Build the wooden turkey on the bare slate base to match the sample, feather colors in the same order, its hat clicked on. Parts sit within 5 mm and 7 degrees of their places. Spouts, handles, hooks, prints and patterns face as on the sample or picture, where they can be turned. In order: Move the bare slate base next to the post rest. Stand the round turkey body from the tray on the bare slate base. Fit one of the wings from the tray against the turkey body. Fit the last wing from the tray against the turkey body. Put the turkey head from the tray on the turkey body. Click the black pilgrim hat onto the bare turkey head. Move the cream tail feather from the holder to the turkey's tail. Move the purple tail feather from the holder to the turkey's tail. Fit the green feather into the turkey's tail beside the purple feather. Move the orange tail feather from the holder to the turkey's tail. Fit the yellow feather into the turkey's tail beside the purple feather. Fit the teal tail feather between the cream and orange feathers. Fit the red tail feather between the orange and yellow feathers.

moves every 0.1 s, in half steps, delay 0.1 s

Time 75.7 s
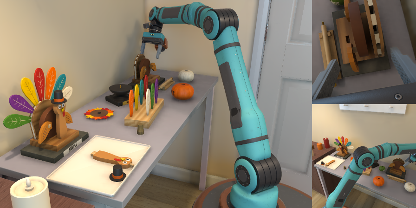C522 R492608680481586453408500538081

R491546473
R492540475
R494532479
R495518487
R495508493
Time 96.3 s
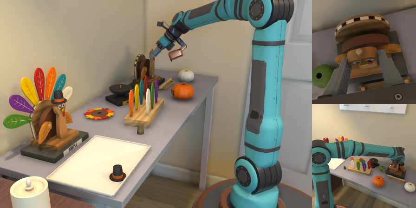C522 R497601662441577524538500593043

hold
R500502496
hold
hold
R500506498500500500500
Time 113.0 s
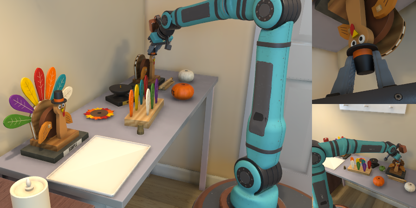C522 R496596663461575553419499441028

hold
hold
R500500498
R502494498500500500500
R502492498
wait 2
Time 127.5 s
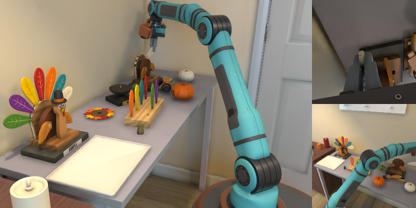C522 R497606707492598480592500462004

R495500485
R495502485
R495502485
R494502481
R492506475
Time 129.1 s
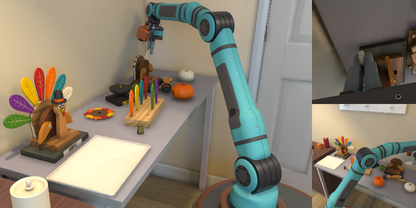C522 R493607700490598482594503465004

R499496494501498508500
R501496492502498504500
R503496492497504492500
R499498492498500496500
R497500494501498508500
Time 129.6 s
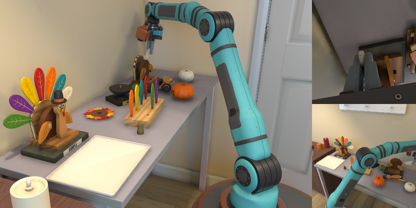C522 R493607699493598481594500465004

R499498494502498504500
R503496492497504492500
R501498494498500496500
R497500494503496508500
R499498492502498504500
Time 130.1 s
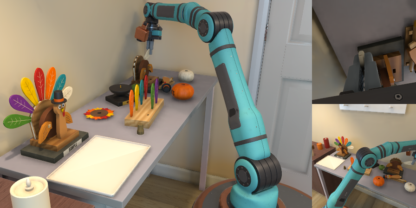C522 R492608698495598480593498464004

R501496490499504492500
R499498494498502496500
R496500496503496510500
R501498494505496513500
R503498492502500502500
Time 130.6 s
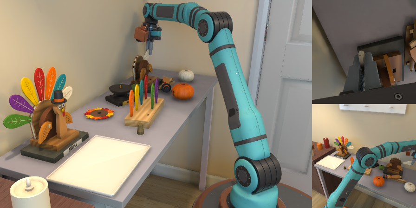C522 R492608698493598480594499465004

R501498494499502494500
hold
R500498498
hold
hold
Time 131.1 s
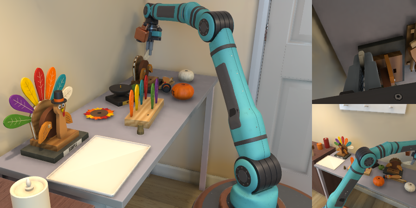C522 R492608697493598480594500465004

R498494496503496506500
R496492496505492511500
R499492494500498500500
R501492494495504485500
R501496494497502494500
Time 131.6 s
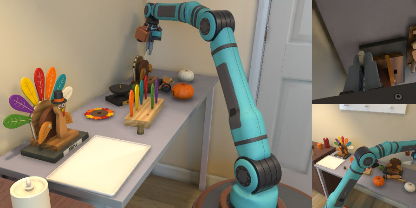C522 R491607697491598482594502467004

R496496496501496508500
R501496494502498504500
R503494494499504492500
R501498494498502496500
R498500496501496508500
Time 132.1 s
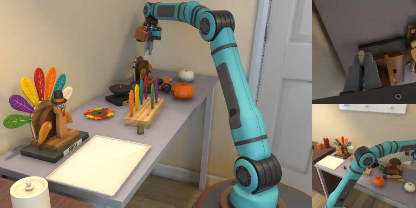C522 R491607696493598481594500466004

R502498496502498504500
R503496494499502492500
R501498494498502496500
R496498496501498508500
R500496496502500504500
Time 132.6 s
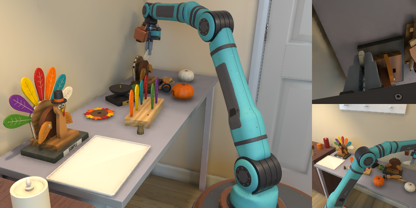C522 R491608696495598480594498466004

R503496494499502492500
R501498494498500496500
R498500496503496510500
R500496496505496513500
R502496496502500502500
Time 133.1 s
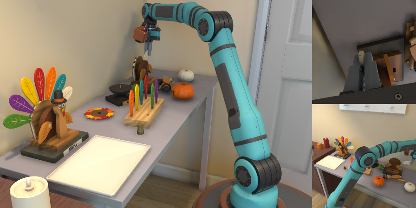C522 R491608695492598480594501467004

R500496496499502494500
hold
hold
hold
R500496496501498506500
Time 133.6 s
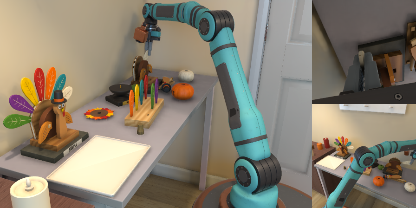C522 R491608695493598480594500467004

R498494496503494510500
R498494496500498500500
R500494496495504487500
R500494496497502494500
R498496496501498508500
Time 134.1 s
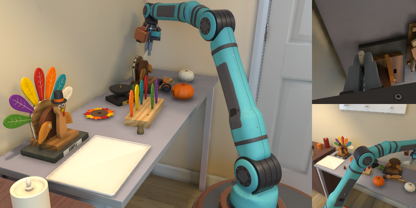C522 R490608695493598481595501467004

R502496496500500504500
R505496494497504492500
R500496496498500496500
R498498498501496508500
R500496496502498504500
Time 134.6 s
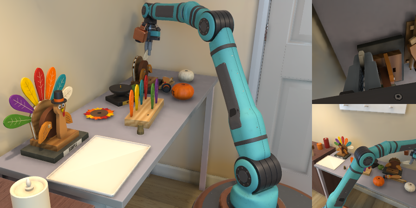C522 R490608694495598480594498467004

R502496496499504492500
R500498496498502496500
R498498496503498508500
R502498496501498506500
R505496494499502492500
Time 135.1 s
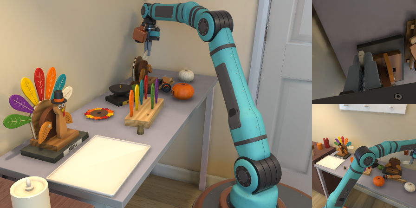C522 R490608694494598480594499467004

R500498496498500496500
R496498498503496508500
R500496496503496510500
R502496496502500502500
R502496496499502494500
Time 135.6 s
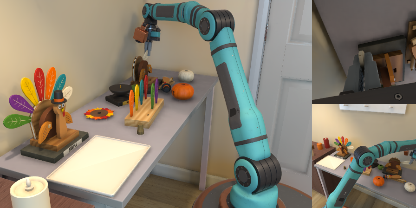C522 R490608694491598481595502468004

hold
hold
hold
R500496496503498508500
R498496496503496512500
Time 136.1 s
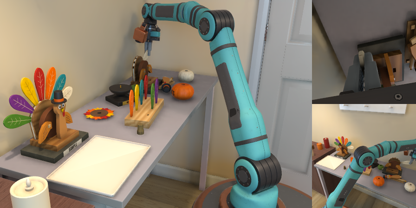C522 R490608694494598480595500467004

R500496496500500500500
R500494496495504485500
R500496496497502492500
R498496496501496508500
R502496496502498504500
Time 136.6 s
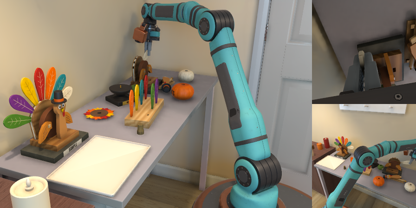C522 R490608693495598480594498467004

R505496494499504492500
R500496496498502496500
R498498496501498508500
R500498496502498504500
R503496494499502492500
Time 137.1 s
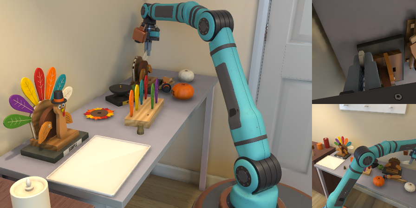C522 R490608693494598480595499468004

R500498496500500496500
R498498498503496508500
R500498496502500504500
R502496496497504492500
R500498496498502496500
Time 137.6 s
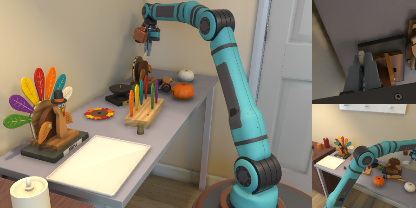C522 R490608693492598481595502468004

R498498498503496510500
R500496496505496513500
R502496496502500502500
R502496496499502494500
hold
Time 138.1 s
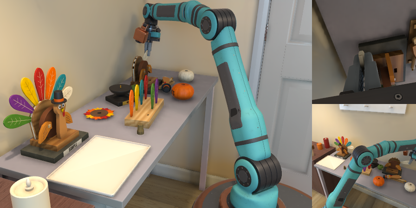C522 R490608692491598481595502468004

hold
hold
R500496496503498506500
R498496496503494510500
R498496496500498500500
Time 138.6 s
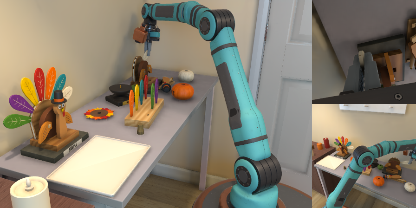C522 R489608692492598481595501468004

R501496494495504485500
R500498496497502494500
R498498496501498508500
R502496496502500504500
R503496494499504492500
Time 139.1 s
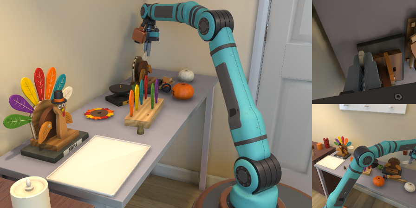C522 R489608692494598480595500468004

R500496496498502496500
R498498496501496508500
R500496496502498504500
R503496494499502492500
R500498496498500496500
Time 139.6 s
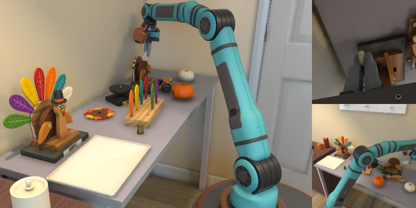C522 R489608692492598481595502469004

R498500498501496508500
R502498496502500504500
R504496496499504492500
R500496496500502496500
R498498498503496508500
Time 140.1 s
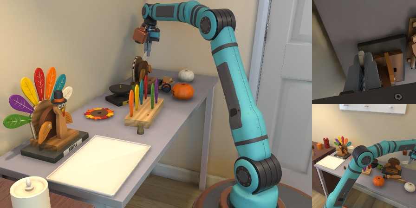C522 R489608691493598480595500468004

R500496496505496511500
R503496494502500502500
R502498496499502494500
R500498498
hold
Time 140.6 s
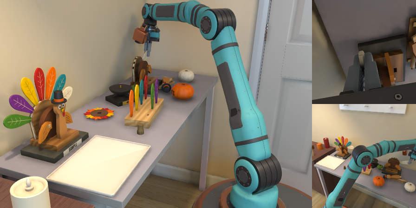C522 R489608691492598481595501469004

hold
hold
R500496498500500500512
hold
hold
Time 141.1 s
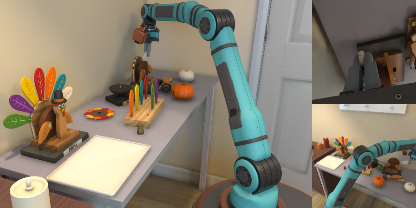C522 R489608691494598480595500468015

hold
hold
hold
R502498496500500500484
hold
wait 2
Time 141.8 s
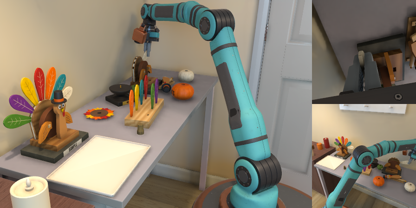C522 R489608691494598480595499468004

R500496498
hold
R500496498504498504500
R498496498509496511500
R500496496510498505500
R502496496503502488500
R502498496
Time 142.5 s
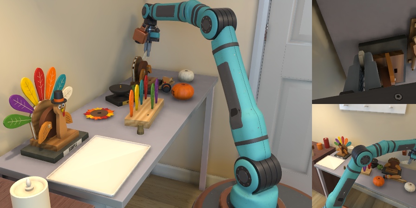C522 R489608691491598483595504470004

R498500498502498500500
hold
R503498494500502496500
R503498494499504492500
R498498496502498504500
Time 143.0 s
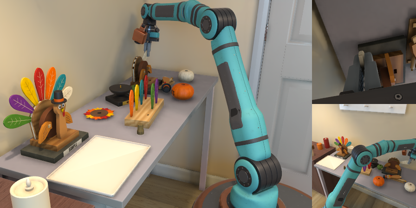C522 R489608691495598483595500469004

R500498498503498508500
R502496496500502496500
hold
R498498496500498504500
R498498496505496513500
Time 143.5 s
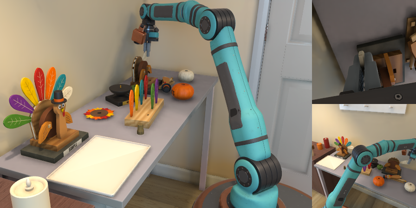C522 R488609690496598482595498469004

R502496496503498508500
R502496496500500498500
hold
R502498498498502496500
hold
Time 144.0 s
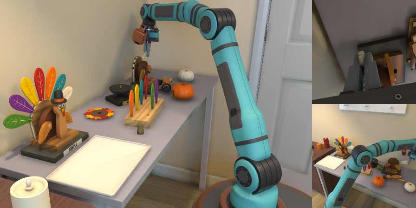C522 R489609690494598482595500470004

hold
hold
R500494496
R498492496
hold
R498494496500500500512
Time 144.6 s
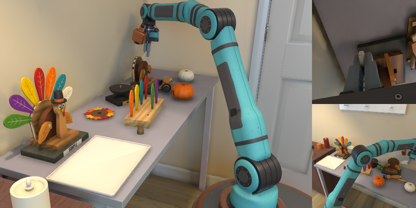C522 R489608690495598483595500469004

hold
hold
hold
hold
hold
R502488498
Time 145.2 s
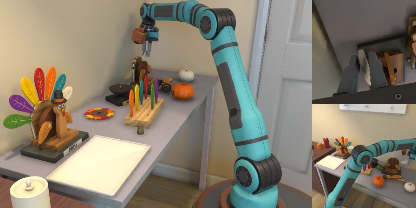C522 R488608690494598483595500469016

R502480500
R504460502
R504446504500502500500
R508434503502518500500
R510430497506538501500
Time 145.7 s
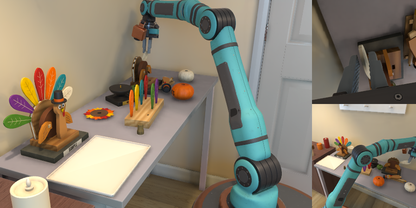C522 R489603691494598483595500468016

R516442481508560503500
R521456466510574505540
R527474448510582505540
R530488439507584507539
R533498431507586507500
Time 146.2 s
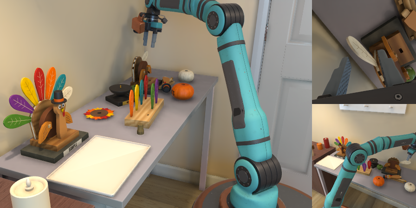C522 R493594685486599493569504428061

R535506425505586509500
R538512421505586511500
R538516419503586512500
R538520417503584512500
R538524417503584512500
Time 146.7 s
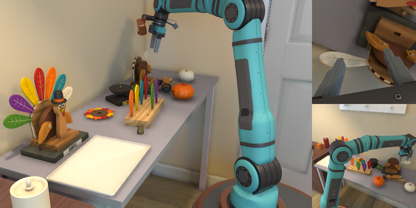C522 R499596672480598505522509403061

R538528417501584514500
R540530420500586516500
R540532422500586518500
R540536423500586518500
R537538425502584518500
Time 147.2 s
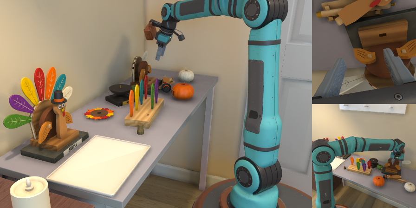C522 R507603655477595520459509409061

R537540427502584520500
R535542431502582522500
R534544435502582522500
R530546443502582524500
R527548450504582524500
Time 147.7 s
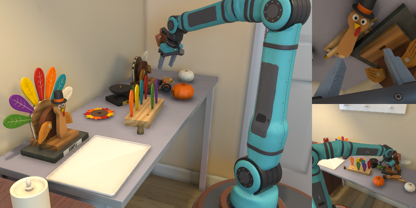C522 R513611643478592532419501441061

R524550462505582527500
R519550474505578527500
R511550489506568525500
R506544503504552520500
R501536510503532514500
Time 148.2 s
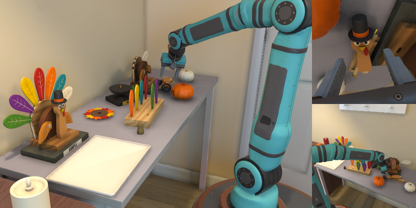C522 R517621637483587546402486489061

R499524510
hold
R500504502500502500500
hold
hold
